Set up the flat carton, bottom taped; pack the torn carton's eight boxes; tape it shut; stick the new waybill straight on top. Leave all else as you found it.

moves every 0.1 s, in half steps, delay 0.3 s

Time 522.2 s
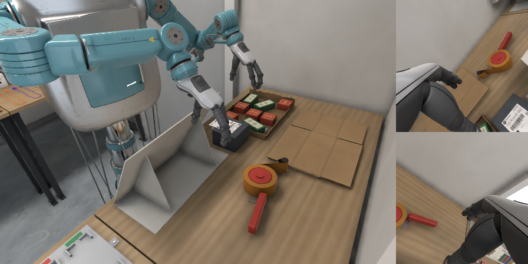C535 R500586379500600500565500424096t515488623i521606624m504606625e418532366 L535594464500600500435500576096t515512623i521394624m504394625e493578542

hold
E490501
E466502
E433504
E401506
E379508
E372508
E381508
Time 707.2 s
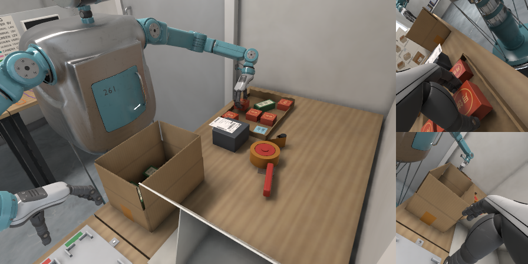C535 R423610335511598515568481571096t515488623i521606624m504606625e347578348 L544646522511599492558500581053t515487624i521419625m504419626e492582564

L436434384489494514500
L432434379487494515500
L431434377487494515500
L431436377487494515500
L428438376490496511500e524538459
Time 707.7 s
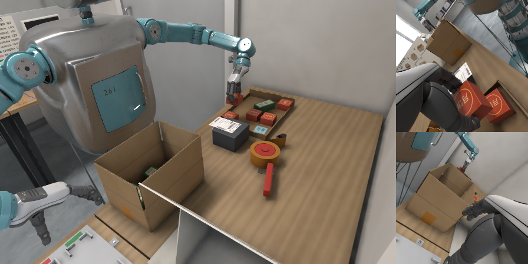C535 R423610335511598515568481571096t515488623i521606624m504606625e347578348 L533629502504599487555509583053t515487625i521420625m504420626e492573568

L425440374491498508500e531542445
L424442372492498508500
L424446372492498506500
L424450372493498505500
L421454371
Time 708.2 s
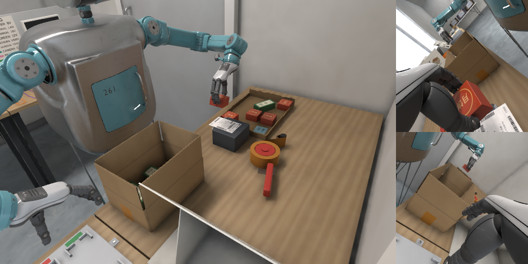C535 R423610335511598515568482571096t515488623i521606624m504606625e347578348 L512611466494597478550522584053t515487625i521420625m504420626e497581560

L418458368496500502500
L415462367497502499500
L415468367500502496500
L415476365503504492500
L414488363505504491500
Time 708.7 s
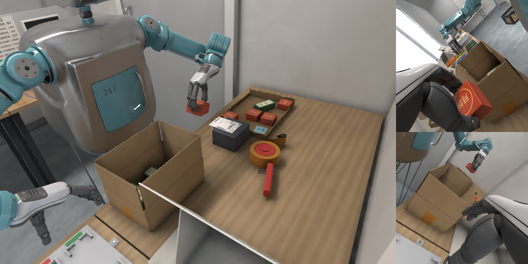C535 R423610335511598515568482571096t515488623i521606624m504606625e347578348 L491600433491596475548526583053t515487625i521420625m504420626e507592531

L416500364508506488500
L418508368512508482500
L425514380513510479500
L435518397512508482500
L449518420509506485500e457452416
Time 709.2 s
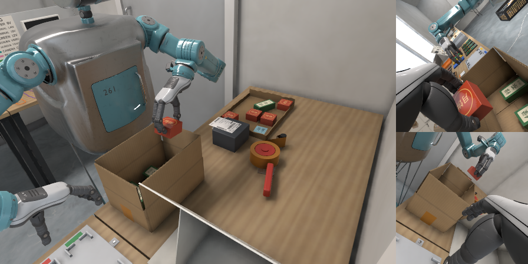C535 R423610335511598515568482571096t515488623i521606624m504606625e347578348 L469597399498598482554517583053t515487625i521420625m504420626e507589489

L463516440505506487500e470448441
L478510459502504490500e481460462
Le490480482
L498500495
hold
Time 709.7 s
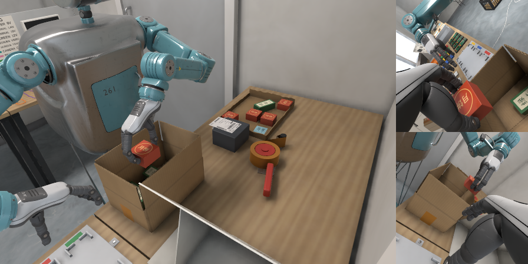C535 R423610335511598515568482571096t515488623i521606624m504606625e347578348 L456601377510599491561501580053t515487625i521420625m504420626e495577462

hold
hold
L502522499500502500500e504502505
L502548499e508502509
L503570501e514498511
L502586499e513494510
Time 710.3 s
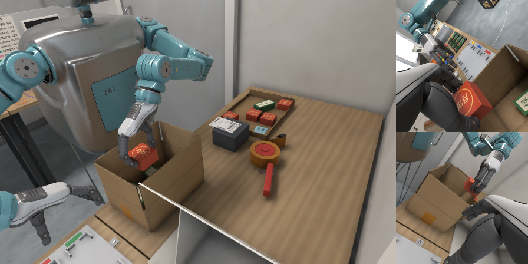C535 R423610335511598515568481571096t515488623i521606624m504606625e347578348 L455602376511599491561500579053t515487625i521420625m504420626e494574460

L502604499e507502506
L502616499e493528505
L505618498e483554505
L507608495t499483498i500511499e473564503
L507590495
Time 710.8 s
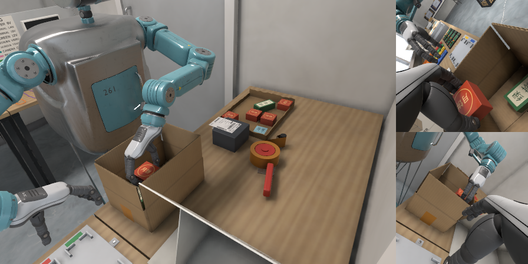C535 R423610335511598515568481571096t515488623i521606624m504606625e347578348 L456621376511599491561500579053t515487625i521420625m504420626e496574462

L503572497
L500554500
L500538500
L500518500
Lt502483498
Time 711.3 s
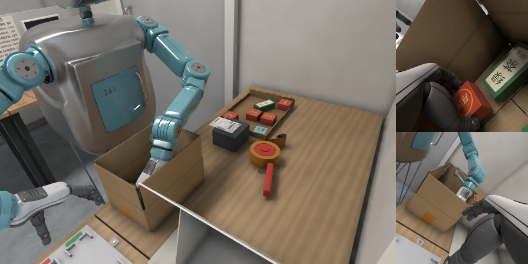C535 R423610335511598515568481571096t515488623i521606624m504606625e347578348 L457648375511599491561500579053t514488624i521420626m504420626e491588463

hold
L500500500
Lt501487499i500508499m500505499
Lt500496500i500503500m500502500
Lt500501500i500499500m500499500
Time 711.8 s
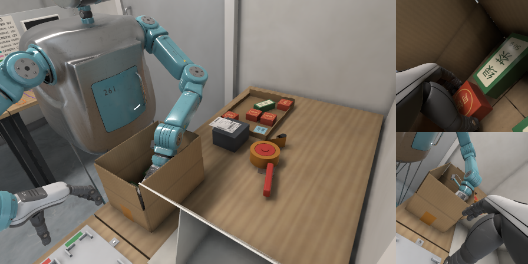C535 R423610335511598515568481571096t515488623i521606624m504606625e347578348 L457653375511599491561500579053t514488625i521420626m504420626e489590464

Lt500501500m500498500
Lt500501500i500498500m500498500
Lt500502500i500498500m500497500
Lt500504500i500495500m500494500
Lt500503500i500496500
Lm500495499
hold
L500496500
L500474500
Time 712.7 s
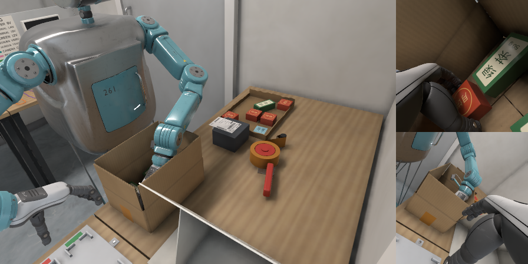C535 R423610335511598515568481571096t515488623i521606624m504606625e347578348 L457653375511599491561500579064t514493625i521414626m504414626e489590464

L500448500t501500500
L500418500
L500394500m501500500
L499368498m500501500e528426490
L504352500m500502500e530398489
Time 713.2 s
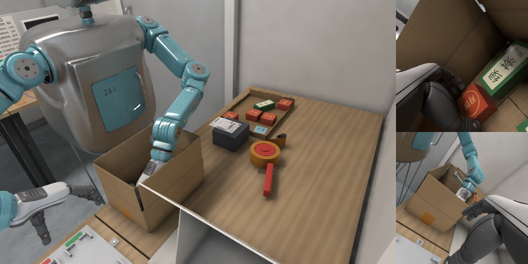C535 R423610335511598515568481571096t515488623i521606624m504606625e347578348 L457645375511599491561500579065t515493625i521414626m504412625e491588464

L523350503502498499500e530394498
L548364510502494499500e529414511
L595410522502488499500e538452536
L635460535504484498500e546478556
L654502552504484498500
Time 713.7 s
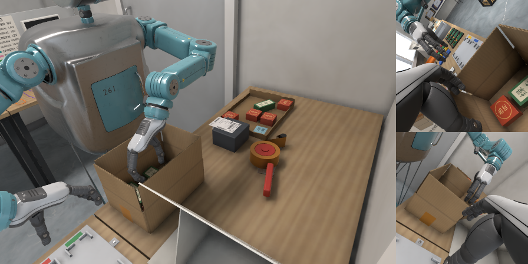C535 R423610335511598515568481571096t515488623i521606624m504606625e347578348 L460609375512599491560500580064t515493625i521414626m504413625e498567463

L649524566503486497500
L636540580503488497500
L625550591503490497500
L617558602503492497500
L611560609504494494500
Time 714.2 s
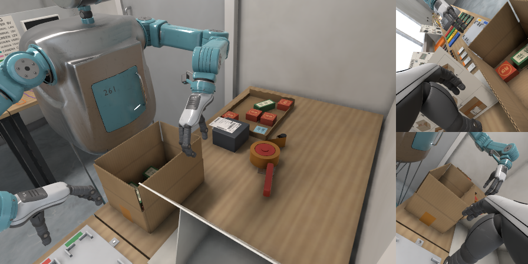C535 R423610335511598515568481571096t515488623i521606624m504606625e347578348 L495604388515599495550497587064t515493625i521414626m504413625e510562478

L603560614
L596560619505500496500
L590556626505502496500e500512598
L588550632504504494500e494506596
L585544635504504494500e489504590
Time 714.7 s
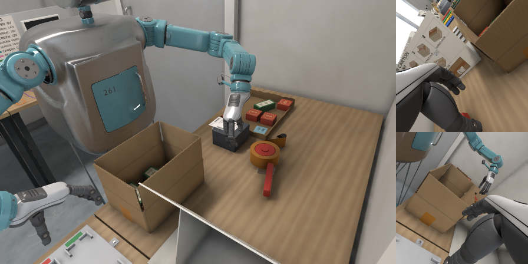C535 R423610335511598515568481571096t515488623i521606624m504606625e347578348 L525619416518598497545494589064t515493625i521414626m504413625e517571505

L584538636504504494500e484502583
L581530639503506492500e483498575
L580522642503508492500e482494564
L577512641503510492500e484490553
L575504635504510494500
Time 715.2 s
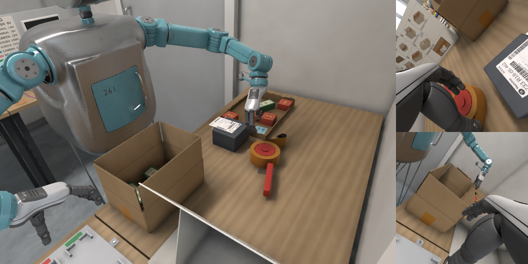C535 R423610335511598515568481571096t515488623i521606624m504606625e347578348 L548631452524597499548489587064t515493625i521414626m504413625e515573530

L566502620504510494500
L553508597504508494500
L534524564502506495500
L520534535
L508526514
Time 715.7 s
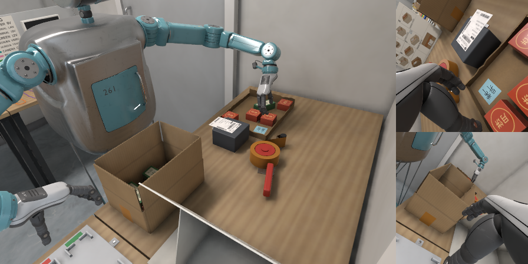C535 R423610335511598515568481571096t515488623i521606624m504606625e347578348 L567633486529596499554484583064t515493625i521414626m504413625e511571542

hold
L500500500
hold
L500504500t500501500i500499500m500499501
L502520499
L502538499m500499500
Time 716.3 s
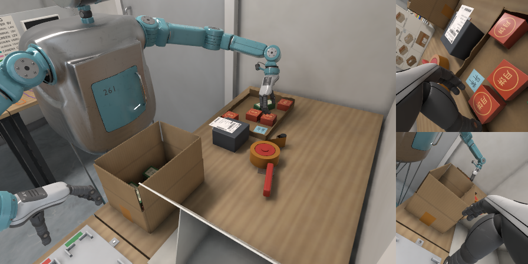C535 R423610335511598515568481571096t515488623i521606624m504606625e347578348 L571638493531595499555483581064t515493625i521414626m504413625e511573542

L502552499
L501558497
L499550498
L500536500
L501518502
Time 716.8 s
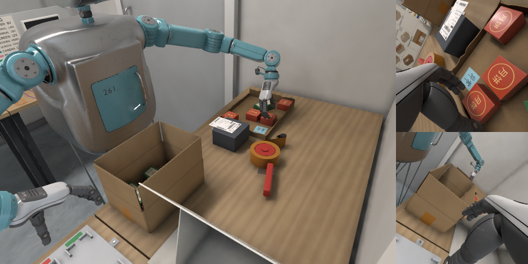C535 R423610335511598515568481571096t515488623i521606624m504606625e347578348 L571645493531595499555483582066t515494625i521413626m504412625e511577539

L500506500
hold
hold
Lt500499500i500502500m500503500
Lt500496500i500504500m500505500
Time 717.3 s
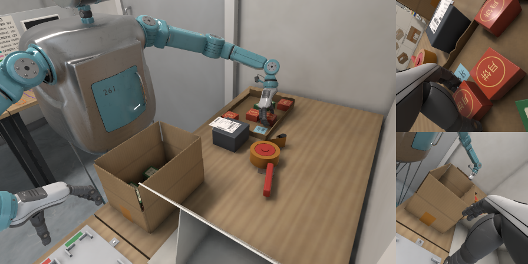C535 R423610335511598515568481571096t515488623i521606624m504606625e347578348 L571653493531595499555483582066t515494625i521413626m504412625e511580535

Lm500505500
Lt500496500i500504500m500505500
Lt500496500i500504500m500505500
Lt500501500i500505500m500505500
Lt500500499i500500499m500501500
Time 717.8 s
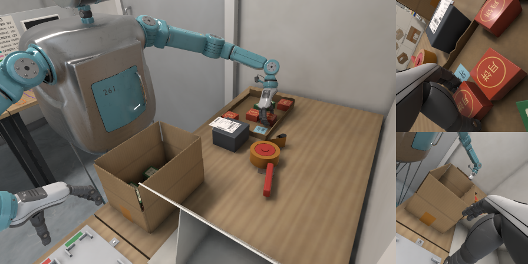C535 R423610335511598515568481571096t515488623i521606624m504606625e347578348 L571654493531595499555483581060t515491625i521416626m504416625e511580535

Lt500493500i500503500m500501500
Lt500485499i500505499m500502499
Lt500483499i499509499m500504499
L500496500i499510499m500505499
L500480500t501484498i500512499m500508499
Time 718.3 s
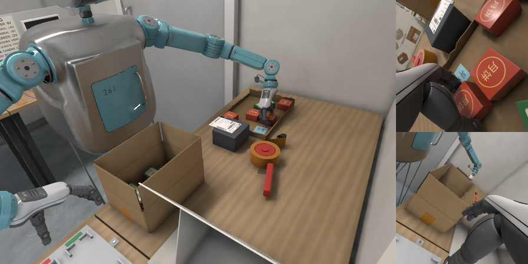C535 R423610335511598515568481571096t515488623i521606624m504606625e347578348 L571654493531595499555483582056t515490624i521419625m504419626e511580535

L499456498502498499500i500512499e502472523
L489432490505494498500m500507499e500458539
L474418476514490496500t501483498
L452422451526482491500
L432430429537474486500
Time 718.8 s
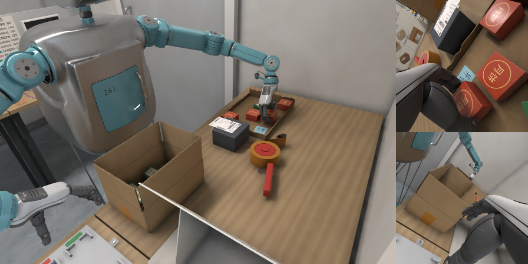C535 R423610335511598515568481571096t515488623i521606624m504606625e347578348 L571647493531595501554482582054t515489624i521420625m504420625e511578538

L418430414535468480500
L408422400527468471500
L402418392513472464500
L402416390498478461500
L402420390483486466500e521484434
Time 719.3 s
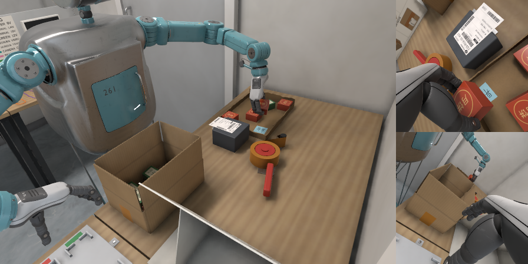C535 R423610335511598515568481571096t515488623i521606624m504606625e347578348 L556627478540586532533454583054t515489624i521420625m504420625e512567543

L402422392470496472500
L400426396459506481500
L394432398450516496500
L391440401446526511500
L386450404450536524500e501510478
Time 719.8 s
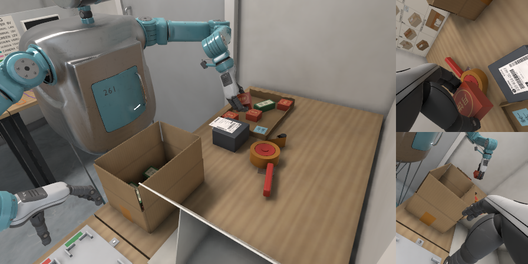C535 R423610335511598515568481571096t515488623i521606624m504606625e347578348 L530605449561574529507458591054t515489624i521420625m504420625e517564527

L382462405458544534500
L377478408470552541500
L377496410489554544500
L382514410509554540500
L396528412526540526500
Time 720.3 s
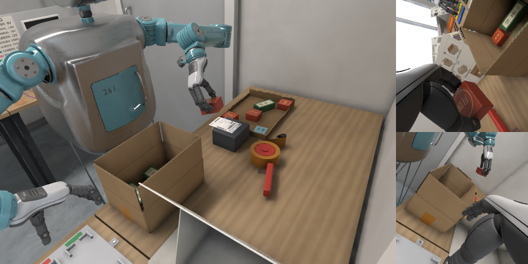C535 R423610335511598515568481571096t515488623i521606624m504606625e347578348 L500592421547586479537503593054t515489624i521420625m504420625e518566517

L418536418537520504500
L443534431537504486500
L463528446531494480500e457460392
L480518465519492483500
L493508484
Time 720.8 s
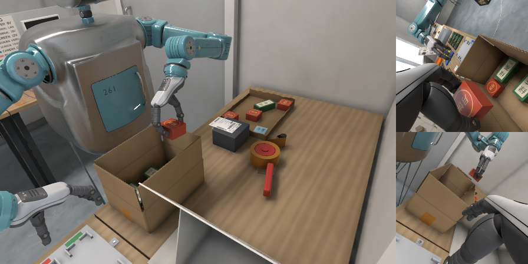C535 R423610335511598515568482571096t515488623i521606624m504606625e347578348 L472598399521597485564498577054t515489624i521420625m504420625e514568488

L498500496501498497500
L501500502
hold
L500512500498502501500
L501534497500504500500
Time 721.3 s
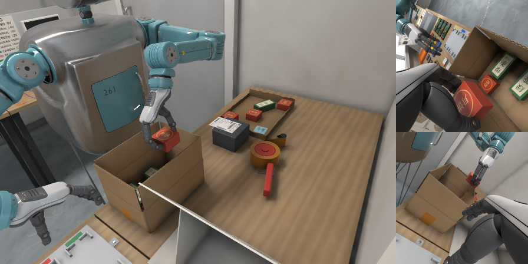C535 R423610335511598515568481571096t515488623i521606624m504606625e347578348 L469601393531595498560482578054t515489624i521420625m504420625e507562472

L503558497
L501578497
L500596500
L501612502
L504618498
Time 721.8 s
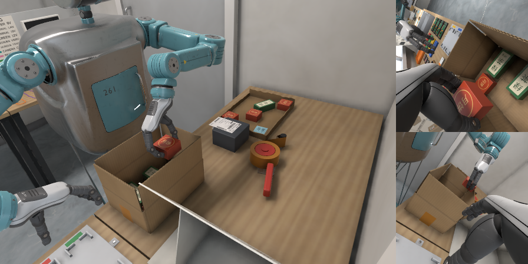C535 R423610335511598515568481571096t515488623i521606624m504606625e347578348 L469610393531595497561482577054t515489624i521420625m504420625e507565473

L507614495e484554507
L506600493e482544504
L505582496e484538503
L502562499e486532502
L500544500e490522502
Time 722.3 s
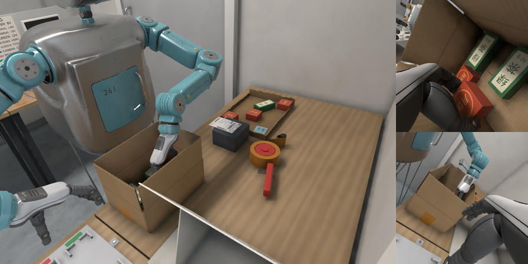C535 R423610335511598515568481571096t515488623i521606624m504606625e347578348 L470637392531595497561482577054t515489624i521420625m504420625e503581474

L500526500
L500512500
hold
hold
hold
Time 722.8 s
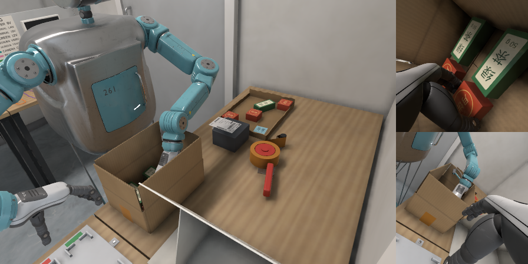C535 R423610335511598515568481571096t515488623i521606624m504606625e347578348 L470653392531595497561482577054t515489624i521420625m504420625e500588475

Lt501491499i500505499m500503499
Lt499500500i500501500m500501500
L500500500t500501500i500499500m500499500
Lt500501500i500498500m500498500
Lt500501500i500498500m500497500
Lt500502500i500497500m500497500
Lt500503500i500497500m500496500
Lt500502500m500496500
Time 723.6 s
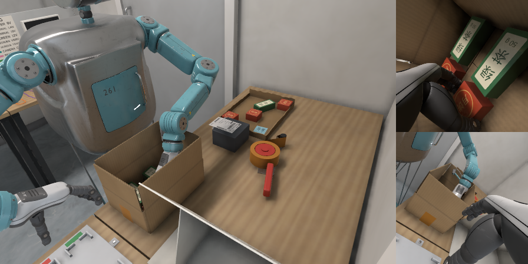C535 R423610335511598515568481571096t515488623i521606624m504606625e347578348 L470653392531595497561482577058t515491624i521418625m504418626e500588475

hold
Lm500498500
L500486500
L500464500
L500434500i500499500m500499500
